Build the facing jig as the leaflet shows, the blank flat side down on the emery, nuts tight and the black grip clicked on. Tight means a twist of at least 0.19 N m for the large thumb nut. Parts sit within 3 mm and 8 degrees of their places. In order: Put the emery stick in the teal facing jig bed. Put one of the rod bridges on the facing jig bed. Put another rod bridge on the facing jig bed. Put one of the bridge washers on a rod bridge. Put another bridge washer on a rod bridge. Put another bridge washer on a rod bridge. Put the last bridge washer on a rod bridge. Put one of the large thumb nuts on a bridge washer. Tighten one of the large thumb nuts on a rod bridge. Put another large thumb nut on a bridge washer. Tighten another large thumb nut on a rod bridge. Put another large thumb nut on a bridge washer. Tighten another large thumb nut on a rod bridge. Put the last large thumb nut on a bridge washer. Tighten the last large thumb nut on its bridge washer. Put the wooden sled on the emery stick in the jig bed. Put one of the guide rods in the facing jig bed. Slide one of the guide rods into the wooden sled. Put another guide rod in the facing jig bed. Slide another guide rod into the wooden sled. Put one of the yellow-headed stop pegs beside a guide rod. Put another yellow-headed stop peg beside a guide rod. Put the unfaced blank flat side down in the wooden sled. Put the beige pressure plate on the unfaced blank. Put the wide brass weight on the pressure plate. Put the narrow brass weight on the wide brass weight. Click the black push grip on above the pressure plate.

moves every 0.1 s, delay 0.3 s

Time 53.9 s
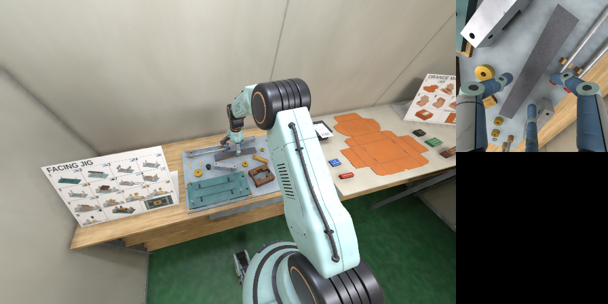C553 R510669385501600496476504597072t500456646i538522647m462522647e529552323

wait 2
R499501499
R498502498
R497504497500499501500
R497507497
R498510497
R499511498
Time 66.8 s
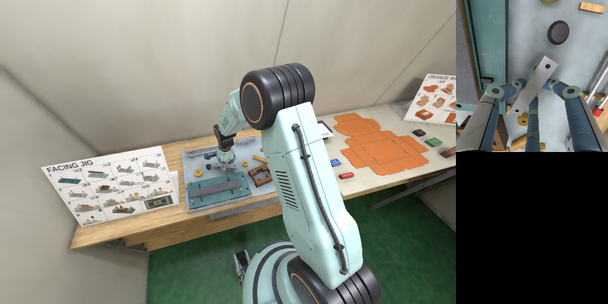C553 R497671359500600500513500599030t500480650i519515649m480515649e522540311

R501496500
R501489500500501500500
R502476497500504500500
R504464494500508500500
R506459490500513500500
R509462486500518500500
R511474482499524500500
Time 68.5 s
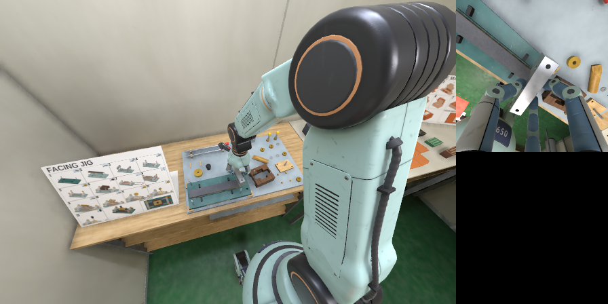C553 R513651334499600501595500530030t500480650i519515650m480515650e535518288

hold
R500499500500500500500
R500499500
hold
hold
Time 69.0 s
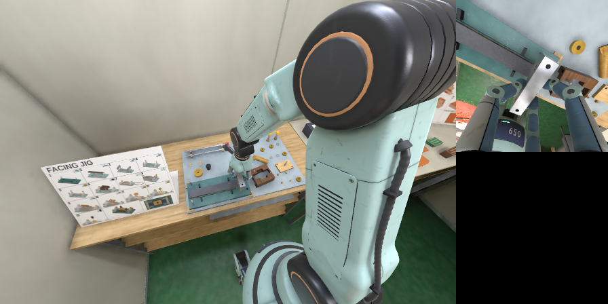C553 R514652333500600500597500525030t500480650i519515650m480515650e535518288

hold
R500500500
R499502500
R499504500
R499505500
R499504500
R500503500
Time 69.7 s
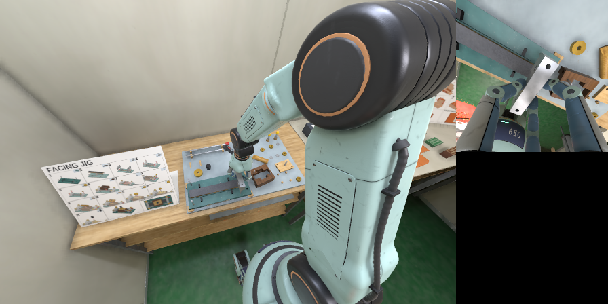C553 R513653333500600500597500525030t500480650i519515650m480515650e534518289

R500503500
hold
hold
hold
hold
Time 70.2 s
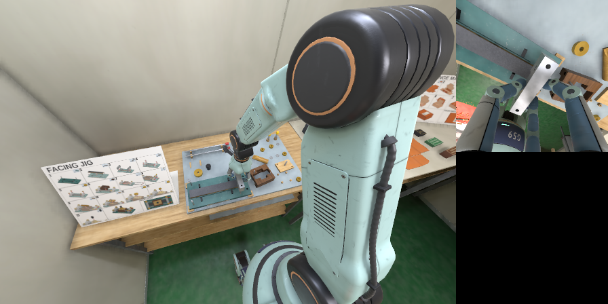C553 R513655333500600500597500525030t500480650i519515650m480515650e534519290

R500502500
R500504500
R500505500
R500504500
R500503500
R499501501
R499500500
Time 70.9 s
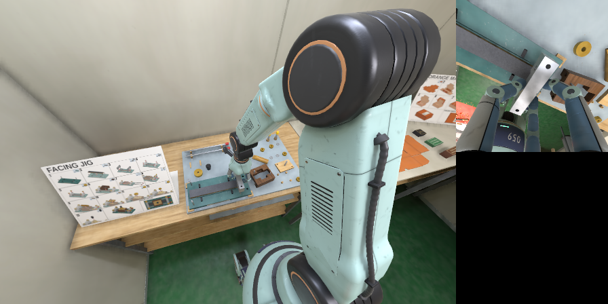C553 R513657333500600500597500525030t500480650i519515650m480515650e533520292

R500500499
R501501499
R501501499
R501501499
R501501500
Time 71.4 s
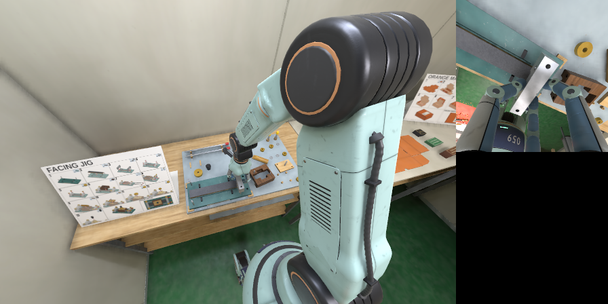C553 R513658333500600500597500525030t500480650i519515650m480515650e533521292

R501501500
R501501501
R500501500
hold
hold
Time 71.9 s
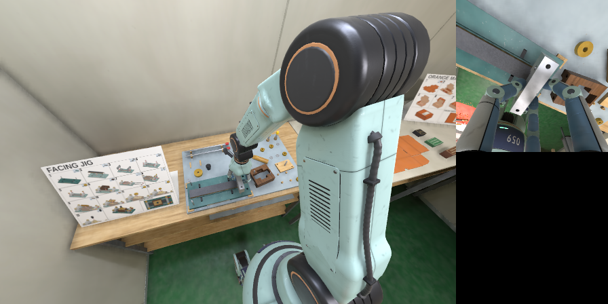C553 R513658333500600500597500525030t500480650i520515650m480515650e533521293

hold
R499502500
R499505500
R500510500
R500513500
R500514500
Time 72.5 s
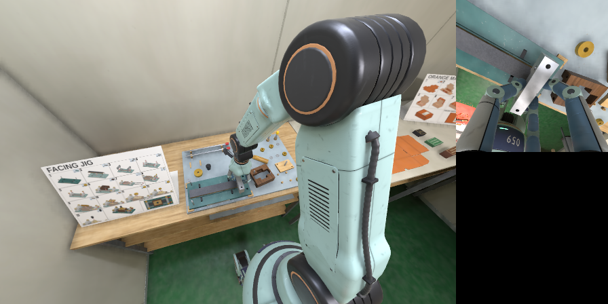C553 R513660333500600500597500525030t500480650i520515650m480515650e532522294

R500512500
R501508499
R500504500
hold
R500500500
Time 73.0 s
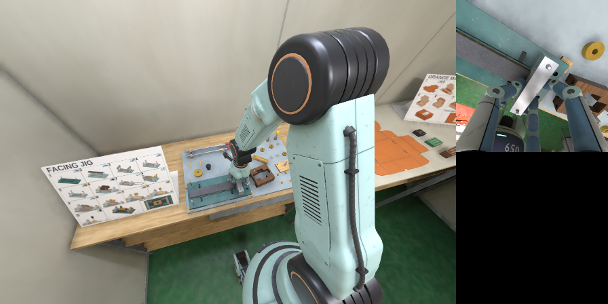C553 R513666333500600500597500525030t500480650i520515650m480515650e530526299

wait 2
R500500500t500508497i498496499m502495499
Rt500499500i499500500m501500500
R500496499t500498500i502501500m498501500
R500491500t500496500i504502500m496502500
R501483503500498500500t500490498i509503499m491503499
R502478508500495500500t500481496i517506497m483506497
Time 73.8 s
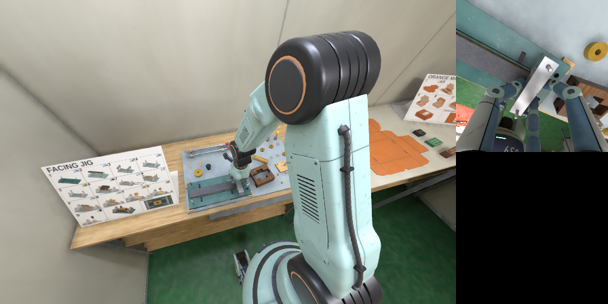C553 R513667333500600500597500525032t500479650i519516650m480516650e530526299

R504478519500487500500t500486497i511503497m489503497
R506481531500479500500t500493498i506501498m495501498
R508489542500474500500t500500499i500499499m500499499
R509496548500470500500i499498500
R510502551500467499500t500501500m501499500
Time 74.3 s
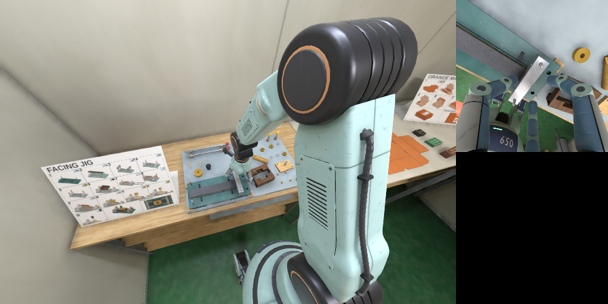C553 R515656341500600500591500542062t500461647i533520647m467520647e534522295

R510505550501467499500
R510507550501467500500
R510507550501467500500
R510507551501467500500
R510507551501467500500
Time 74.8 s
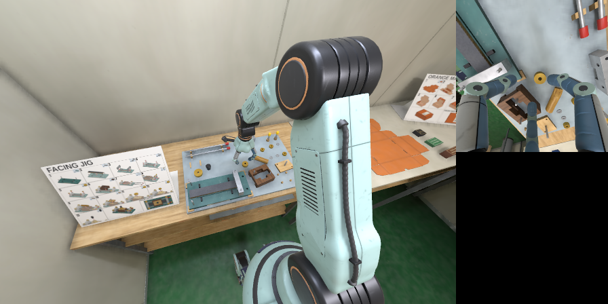C553 R520657368500600499551501586059t500463647i532518647m468519647e535533309

R510507550501468500500
R510508549501468499500
R508509542501472499500
R507510534501477500500
R504509522501486500500
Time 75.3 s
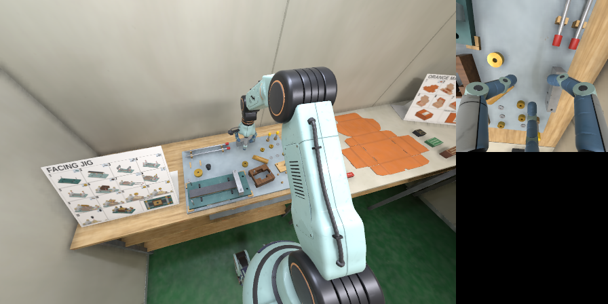C553 R525661396500600499492501600059t500463647i532518647m468519647e538551324

R502507511501493500500
R500503504
R500501501501499500500
hold
hold
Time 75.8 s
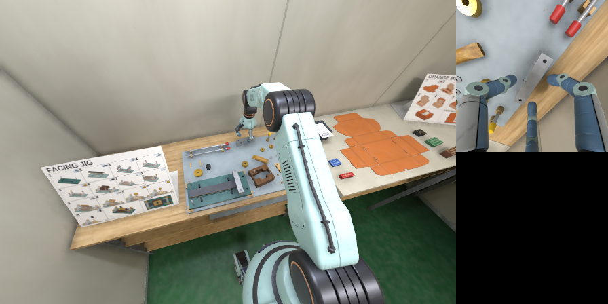C553 R527665406500600499468501595059t500463647i532518647m468519647e539562330

hold
R500501500
hold
R500500500
hold
hold
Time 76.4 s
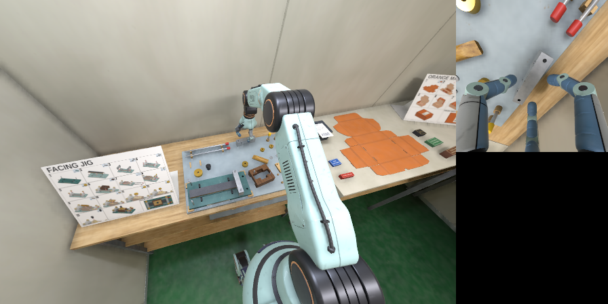C553 R527665406500600500468500595059t500463647i532518647m468519647e539562330

R500503500
R499506500
R499510500
R499514500
R500513500
R500509500
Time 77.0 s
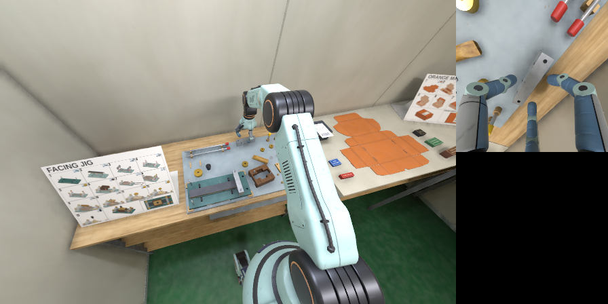C553 R527667406500600500468500595059t500463647i532518647m468519647e538564331

hold
R500501500
hold
hold
Rt500510500i491495500m508495500
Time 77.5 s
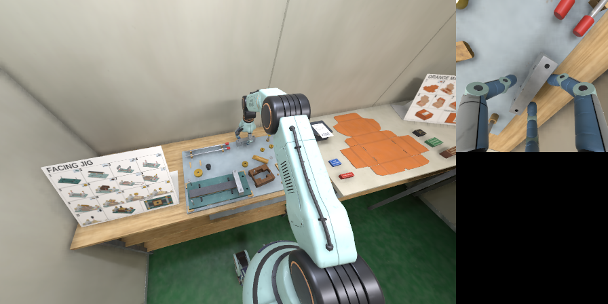C553 R527671406500600500468500595059t500463647i532518647m468519647e538566331

Rt500507503i494497502m505497502
Rt500508503i494497502m505497502
Rt500509501i494497501m506497501
Rt500513499i492495500m507495500
Rt500514498i491495499m508495499
Rt500514497i491494498m508494499
Rt500516495i491493497m508493498
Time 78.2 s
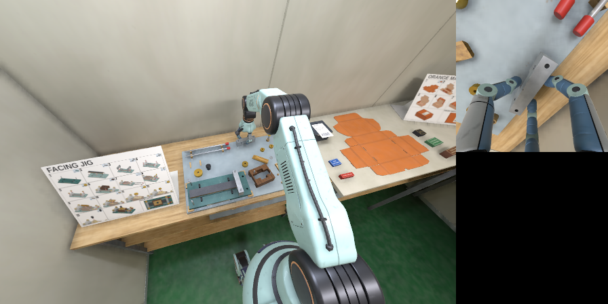C553 R527671406500600500468500595039t500475649i524514649m475515649e538566331

Rt500517494m507492498
Ri495492498m505492498
Ri497491498m504491498
Rm503491498
hold
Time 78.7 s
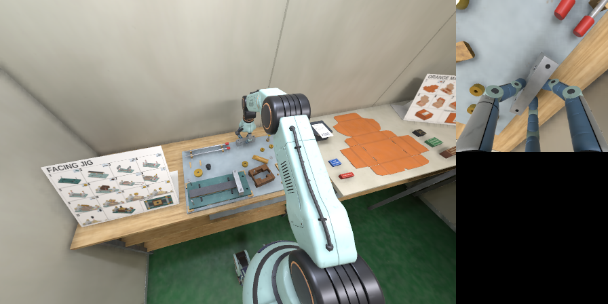C553 R527671406500600500468500595030t500480650i518515649m480515649e538566332

R499496500500499500500
R497491497500498500500
R491483489500495500500
R484478480500490500500
R476478470500485500500
R471482463500482500500
R467487459499481500500
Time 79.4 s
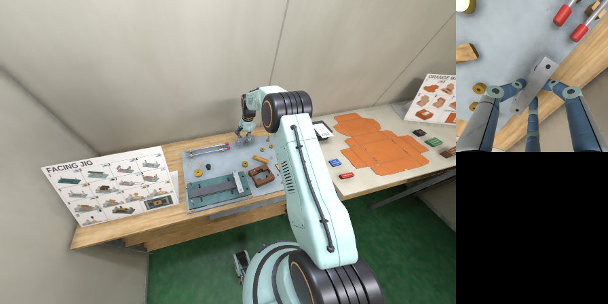C553 R523665402500600500460500591030t500480650i518515649m480515649e536558328

R466491459499480500500
R466493459499480500500
R467493458499480500500
R467493458499480500500
R466493458500479500500
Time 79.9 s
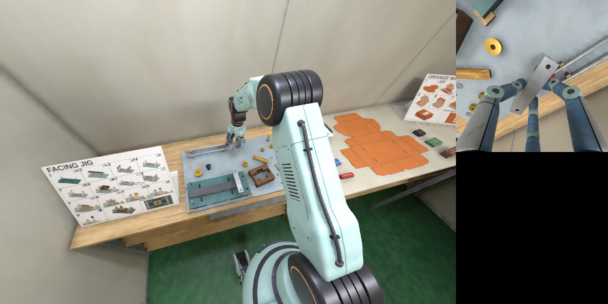C553 R507659382500600500432500574030t500480650i518515649m480515649e528542315

R467493459500480500500
R467493459499480500500
R466493459499480500500
R466493458499480500500
R466493458499480500500
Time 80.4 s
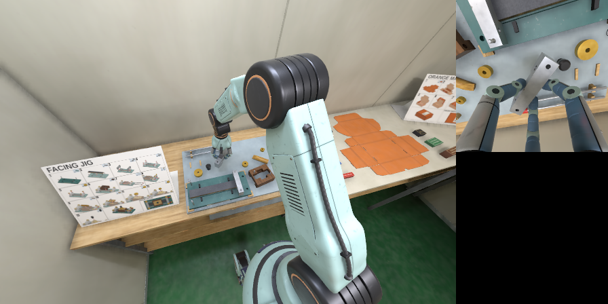C553 R489656360500600501410500543030t500480650i518515649m480515649e521533303

R467492459499480500500
R467493458499479500500
R467494459500480501500
R469496462500482501500
R473498467499484500500
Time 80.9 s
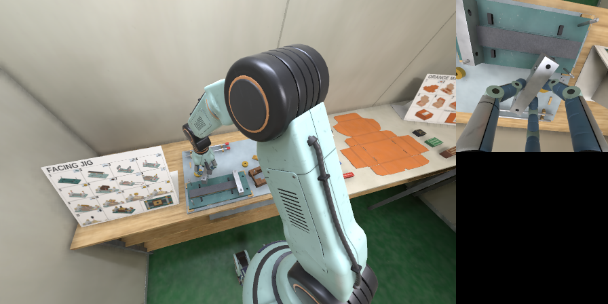C553 R471652337501600500400501506030t500480650i518515649m480515649e514527292

R482500478499489500500
R490502488499494500500
R496502495
R498501498500499501500
hold
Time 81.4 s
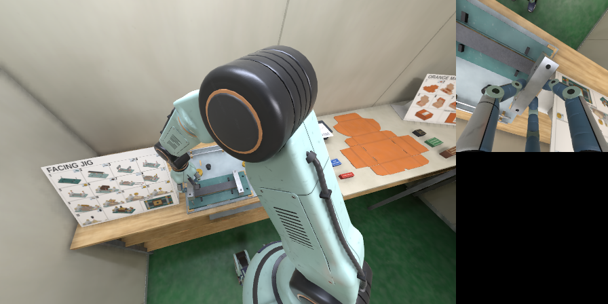C553 R458651320500600500403500477030t500480650i518515649m480515649e508527286

R501499500
hold
hold
hold
R501500500
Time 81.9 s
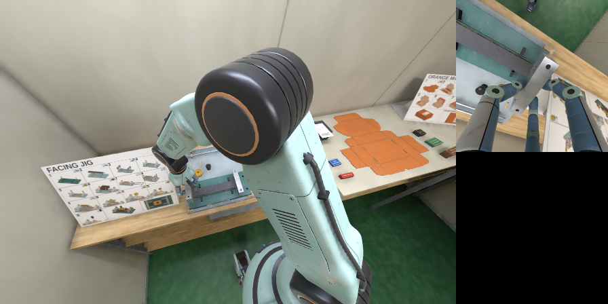C553 R457652319500600500403500476030t500480650i518515649m480515649e508527286

R501501500
R502503500
R503504501501499500500
R502505501
R500504500
R500502499
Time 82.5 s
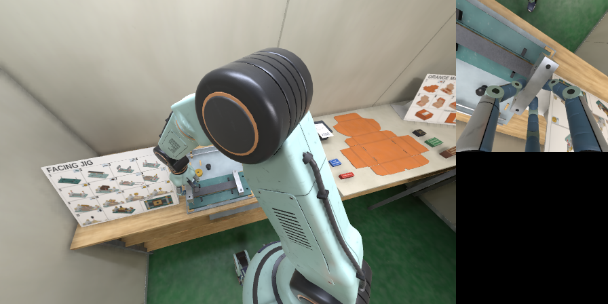C553 R458653319500600501403500475030t500480650i518515649m480515649e508527286

R500501500
hold
hold
hold
R501502500
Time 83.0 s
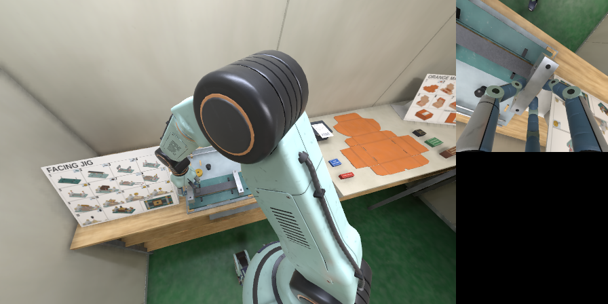C553 R458655319500600501403500475030t500480650i518515649m480515649e507528287

R501504500
R500505500
R500504500
R500503500
hold
R500501500
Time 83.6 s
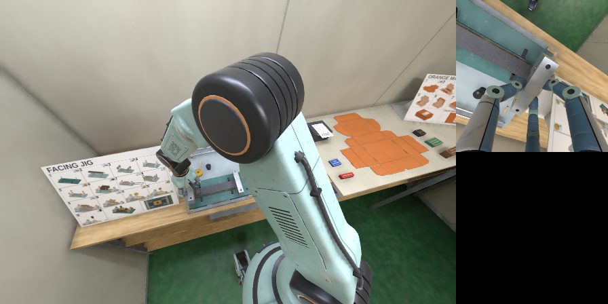C553 R458657319500600501403500475030t500480650i518515649m480515649e507529287

hold
R500500499
R501500499
hold
R501500500
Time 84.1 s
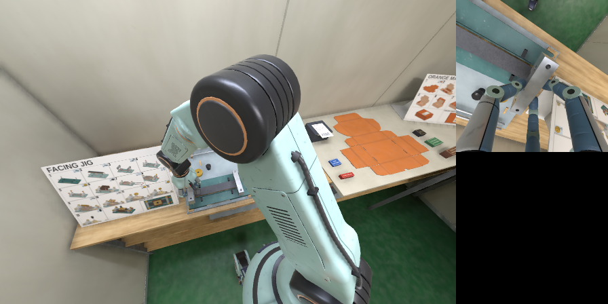C553 R458658319500600501403500475030t500480650i518515649m480515649e506529287

R501501501
hold
hold
R500500500
hold
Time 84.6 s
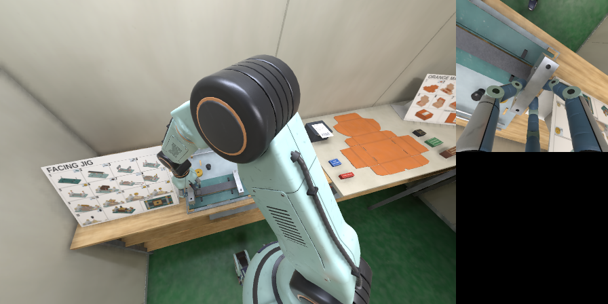C553 R458658319499600501403500475030t500481650i518515649m480515649e506529288

R500500500
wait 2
R500502500
R500505500
R500510500
R500513500
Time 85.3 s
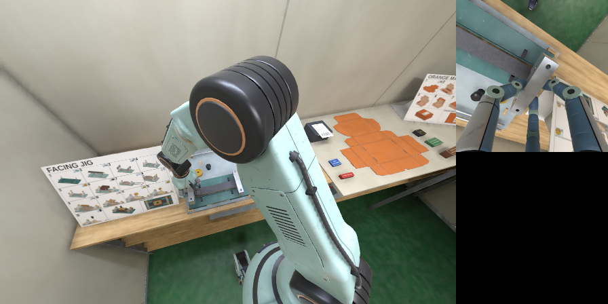C553 R458659319500600501403500475030t500481650i518515649m480515649e506530288

R501514500
R501512500
R501508500
R500505500
hold
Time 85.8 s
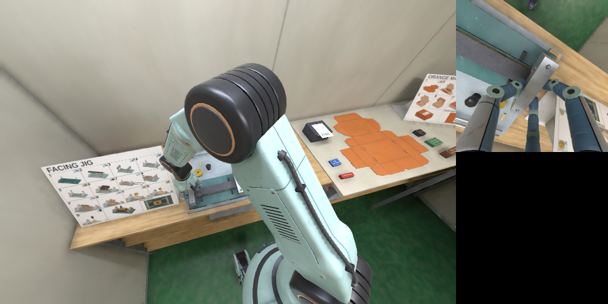C553 R458665319500600501403500475030t500481650i518515649m480515650e503533290

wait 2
Rt500508497i498495499m502495499
Rt500501500i499500500m501500500
Rt500498500i502501500m498501500
R501500500t500496499i504502499m496502499
Rt500489498i509502499m492502499
R500500500t500483497i517505497m484505497
Rt500488498i515503497m487503497
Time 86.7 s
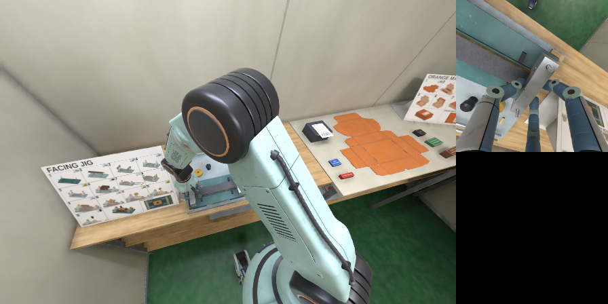C553 R458667319500600501403500475033t500479650i519517649m479517650e502534291

Rt500496498i506500498m495500498
Ri498497500m503497499
hold
Rt500501500
Ri498499500m502499500
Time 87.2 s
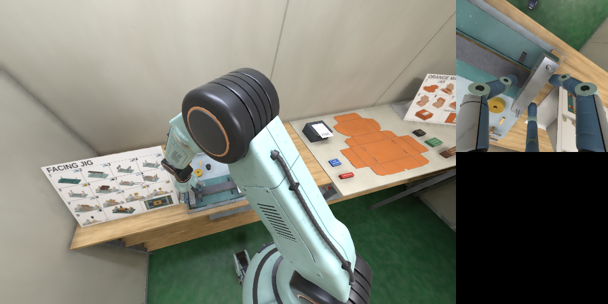C553 R458667319500600501403500475060t500465647i534520646m466520647e502534291

hold
hold
R500495500t500506500i495497500m505497500
R500489501t500512500i489494500m510494500
R499481504500502500500t500512500i489494500m510494500
R497475509499506499500t500512500i489493500m498501500
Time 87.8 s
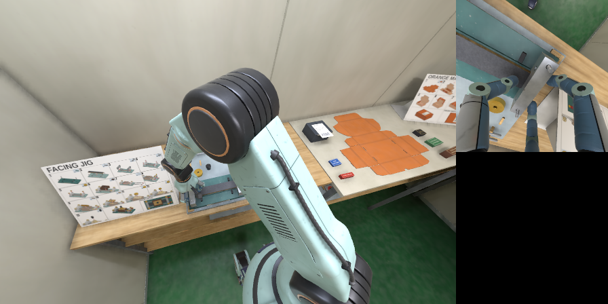C553 R458665319500600501403500475049t500469647i528517647m472517647e502534291

R491477522499513500500t500502499i497497499m503498499
R486485535500520500500t500509497i489493495m513492495
R485502539500522500500t500503500i496497500m504497500
R485517537500521500500m502498501
R489532526500515500500m500500502
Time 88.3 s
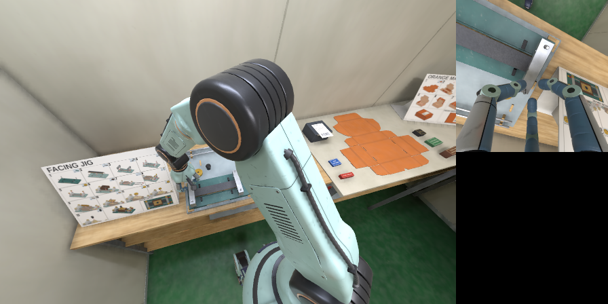C553 R454656328500600500400500493025t500481646i517509646m480512646e505532291

R494538515500509500500
R497530507t500502499i497498498m503499499
R499518502501501501500t500510496i488493493m511494494
R500509500t500500501i500501500m502499500
hold
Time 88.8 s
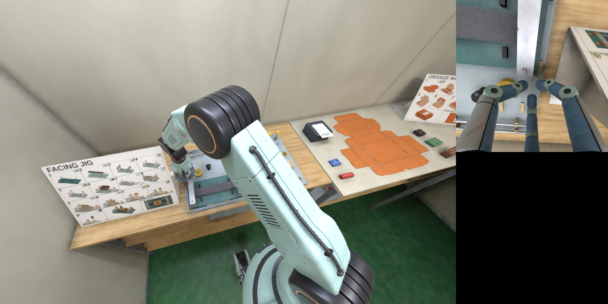C553 R449670340501600499402501518017t500484646i514507647m484509646e498547301

R500500500500500500500t500495502
R500500500
hold
Ri501500500
hold
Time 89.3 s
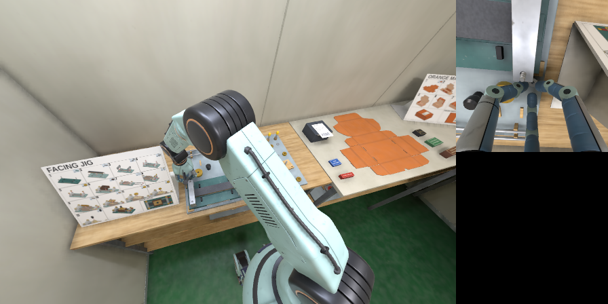C553 R449672341500600500402500518015t500484646i513508646m487508646e497548302

hold
R499502500
R499504500
R499506499
R500508499
R500508500
R500506501
R499503504
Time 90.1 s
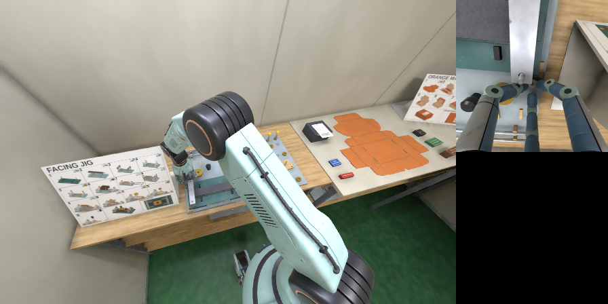C553 R449674340500600500402500518016t500484646i514508646m487508646e496550302

R498501506
R498500510
R498500512
R497500514
R497500514
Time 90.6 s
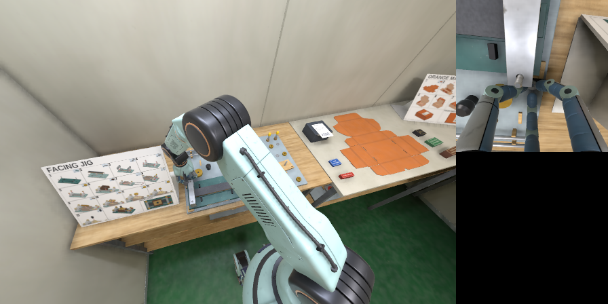C553 R448676342500600500402500518016t500484646i514508646m487508646e495552304

R497500514
R497500513
R498499511
R499498507
R499495503
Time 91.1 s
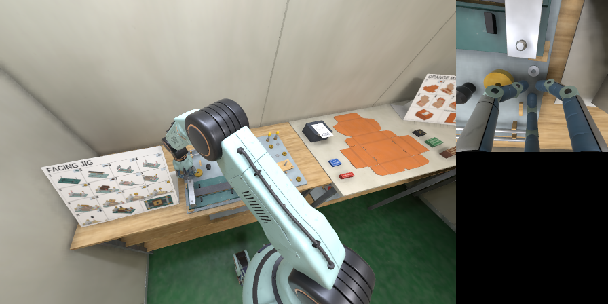C553 R447676350500600500402500518016t500484646i514508646m487508646e495557307

R499492501
R500492501
R500494500
R500496500
hold
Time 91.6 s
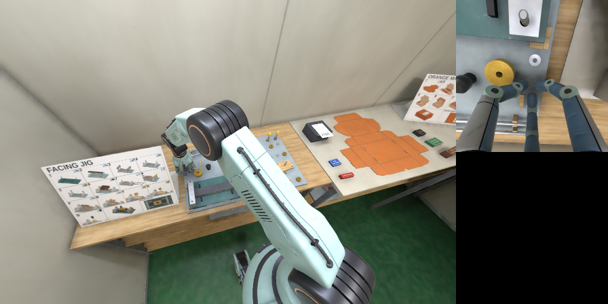C553 R446674353500600500402500518016t500484646i514508646m487508646e496556307

hold
hold
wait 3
R504496498
R508493495
R512492488
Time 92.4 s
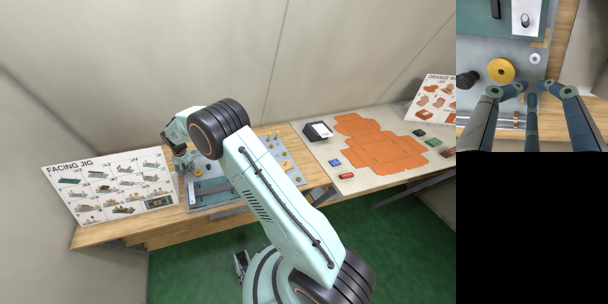C553 R446673353500600500402500518016t500484646i514508646m487508646e496555307

R513494481
R506499476
R498505477
R494506485
R495506493
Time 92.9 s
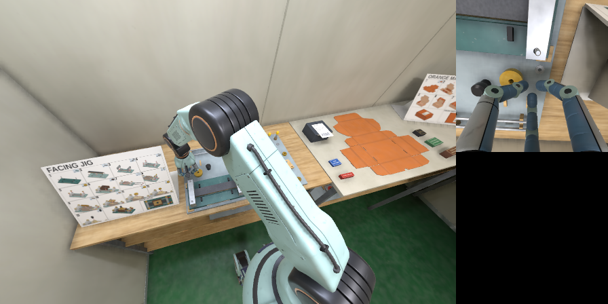C553 R451670345500600500402500518016t500484646i514508646m487508646e499548303

R497504498
hold
hold
hold
hold
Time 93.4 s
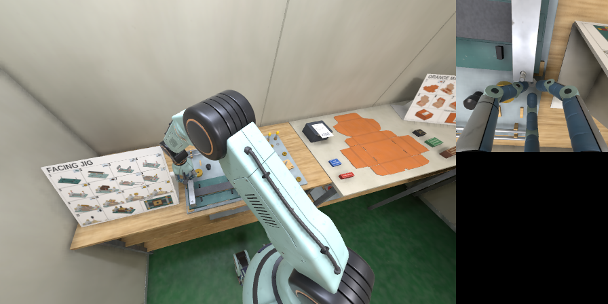C553 R449672341500600500402500518016t500484646i514508646m487508646e497548302

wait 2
R500502499
R500504499
R500507500
R500509501
R500508500
R500505501
R499502503
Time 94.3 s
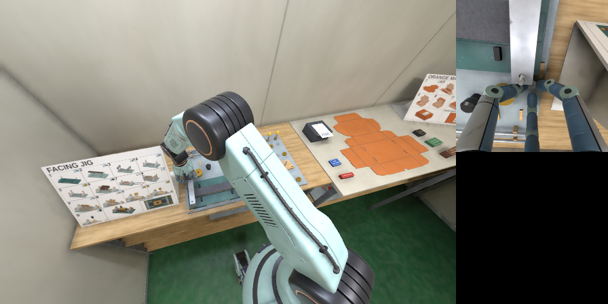C553 R449675341500600500402500518016t500484646i514508646m487508646e496550302

R499501506
R498501510
R497501513
R497500514
R497500514
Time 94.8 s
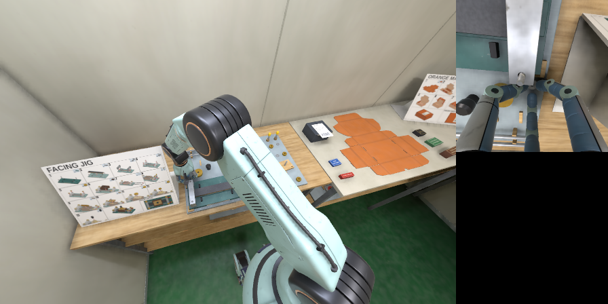C553 R448676344500600500402500518016t500484646i514508646m487508646e496552304

R497500514
R498500513
R498499511
R498498507
R499495504
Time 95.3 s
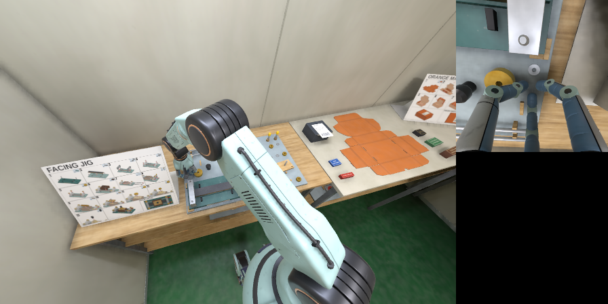C553 R447676351500600500402500518016t500484646i514508646m487508646e495556307

R500492501
R500492500
R500494500
R500496500
R500498500
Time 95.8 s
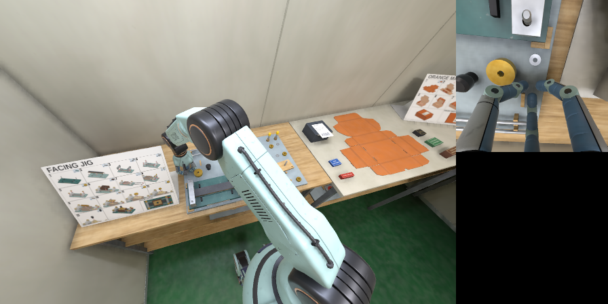C553 R447674353500600500402500518016t500484646i514508646m487508646e496556307

hold
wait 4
R503497499
R506494497
R511492489
R513493481
